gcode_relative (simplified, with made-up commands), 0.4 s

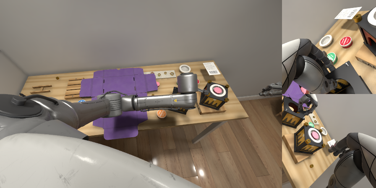R 584 -375 1045, 25 -6 -97, 56 82 9, 104, tips 9 -10 133, 25 112 135, 7 113 135, -11 113 131. L 618 -17 901, 5 -2 -100, -99 -12 -5, 14, tips 16 -34 134, 26 -64 135, 7 -64 135, -11 -46 60. Base. Head 24 56. Camera 120 26 1511, 51 23 -83, 40 -92 0

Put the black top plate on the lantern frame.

T2 G91 G1 X0.0 Y-0.1 Z-0.9 A0.0 B0.0 C0.0 S15.3
T2 M100 (thumb) -0.1 30.3 12.0
T2 M100 (index) 2.7 -14.1 4.8
T2 M100 (middle) 1.1 -14.3 5.8
